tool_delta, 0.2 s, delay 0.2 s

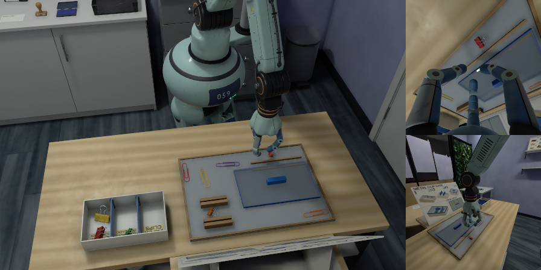R 179 907 829, -1 100 -2, 44 -1 -90, 29, tips 0 -23 147, 19 11 147, -20 11 147. Base. Camera 982, 0 72 70, 100 1 0

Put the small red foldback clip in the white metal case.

R557494513502502489501t500500500i500500500m500500500 B500500500
